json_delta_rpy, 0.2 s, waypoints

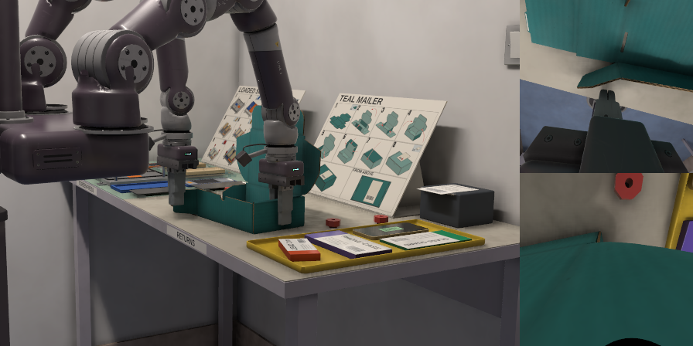R 470 -101 26, 1 -3 -100, 4 -100 3, 14. L 336 113 43, -1 0 -100, 4 -100 0, 0. Base. Camera -415 -1303 352, 56 81 -15, 82 -57 1

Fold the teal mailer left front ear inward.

{"right": {"position": {"x": 0.6, "y": 0.0, "z": -0.9}, "rotation": {"roll": -0.5, "pitch": 0.0, "yaw": -0.1}, "grip": 0.10}, "left": {"position": {"x": 10.0, "y": 11.5, "z": -19.6}, "rotation": {"roll": -0.1, "pitch": -0.2, "yaw": 0.0}, "grip": 0.05}, "base": {"forward": 0.1, "left": 0.0, "turn_left": 0.0}}
